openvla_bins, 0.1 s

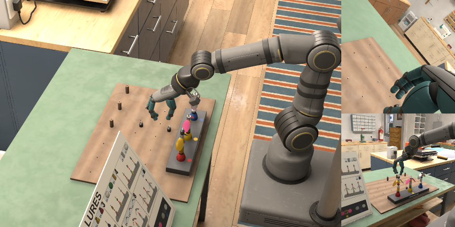R -25 8 1630, -2 74 67, -99 -10 9, 23, tips 12 22 104, 20 57 105, 6 57 105. Base. Camera 1232, 3 -74 -67

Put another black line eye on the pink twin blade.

119 127 143 128 129 129 73 128 128 128 128 128 128 128 128 128 128 128 128
